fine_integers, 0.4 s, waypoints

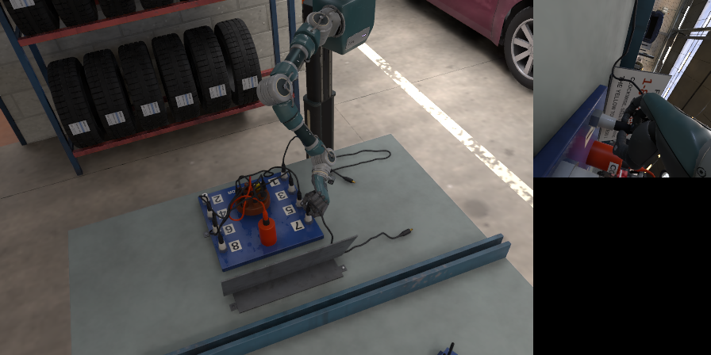R 411 -591 55, -9 -91 -41, 99 -13 7, 4, tips 17 33 105, 19 61 107, 6 43 68, -10 41 60, -21 40 55. Base. Camera 1241 -1347 1283, -59 43 -68, 65 75 -9
41090,-59123,5497,16399,13792,-9911,417,1680,3304,10529,1908,6104,10710,623,4340,6812,-991,4145,5952,-2128,3975,5476,0,0,0

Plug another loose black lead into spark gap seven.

41199,-59134,5309,16383,13809,-9938,1488,1699,2642,10635,1650,6704,10779,623,4340,7412,-987,4081,6424,-2128,3875,6076,3,-2,3
